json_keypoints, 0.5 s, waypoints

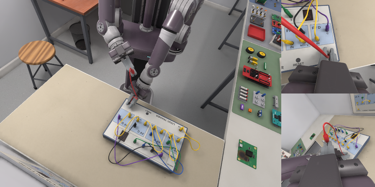R 423 12 298, 61 69 -40, 56 -73 -39, 3. L 447 19 76, 48 -32 -81, -55 -83 0, 11. Base. Camera 860 64 806, -56 0 -83, -19 97 12
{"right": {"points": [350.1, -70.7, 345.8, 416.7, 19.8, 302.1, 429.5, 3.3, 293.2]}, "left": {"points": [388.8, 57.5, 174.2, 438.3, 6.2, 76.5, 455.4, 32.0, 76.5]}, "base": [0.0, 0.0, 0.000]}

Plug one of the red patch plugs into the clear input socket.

{"right": {"points": [348.0, -69.4, 346.7, 415.6, 19.8, 302.3, 426.8, 5.2, 294.5]}, "left": {"points": [392.1, 54.9, 160.1, 444.2, 9.3, 61.6, 455.1, 26.0, 61.6]}, "base": [0.0, 0.5, 0.000]}
